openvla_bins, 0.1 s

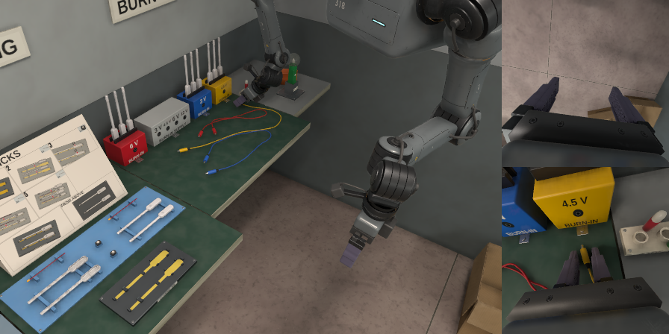R -47 -272 1751, -59 33 73, 53 -53 67, 26. L 237 175 946, -16 72 68, 56 -50 66, 94. Base. Camera 1719, 2 -77 -63

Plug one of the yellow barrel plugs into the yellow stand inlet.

128 128 128 128 128 128 0 128 128 128 128 128 128 255 128 128 128
